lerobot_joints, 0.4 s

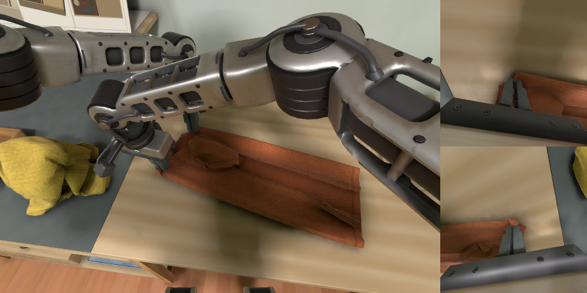R joints 88 -21 -113 62 -88 77 -77, 399 138 826, 10 -14 -99, 33 94 -10, 2. L joints 86 13 -108 58 -75 74 24, 527 75 824, -12 -7 -99, -32 -94 10, 6. Torso joints 393. Base. Head 0 52. Camera 116 0 1259, 62 0 -79, 0 -100 0
{"right_j1.pos": 88.3, "right_j2.pos": -21.1, "right_j3.pos": -113.2, "right_j4.pos": 62.4, "right_j5.pos": -87.6, "right_j6.pos": 76.7, "right_j7.pos": -77.1, "right_grip.pos": 2, "left_j1.pos": 86.0, "left_j2.pos": 12.6, "left_j3.pos": -108.4, "left_j4.pos": 58.3, "left_j5.pos": -75.3, "left_j6.pos": 73.8, "left_j7.pos": 23.7, "left_grip.pos": 5, "t1.pos": 392.5, "forward.pos": 0.0, "left.pos": 0.0, "turn_left.pos": 0.0, "pan.pos": -0.1, "tilt.pos": 51.9}

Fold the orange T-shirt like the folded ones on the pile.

{"right_j1.pos": 96.3, "right_j2.pos": -13.9, "right_j3.pos": -108.0, "right_j4.pos": 76.1, "right_j5.pos": -85.8, "right_j6.pos": 78.7, "right_j7.pos": -72.2, "right_grip.pos": 3, "left_j1.pos": 92.0, "left_j2.pos": 11.8, "left_j3.pos": -107.1, "left_j4.pos": 62.5, "left_j5.pos": -74.3, "left_j6.pos": 78.8, "left_j7.pos": 28.4, "left_grip.pos": 4, "t1.pos": 392.8, "forward.pos": 0.0, "left.pos": 0.0, "turn_left.pos": 0.0, "pan.pos": -0.1, "tilt.pos": 51.9}
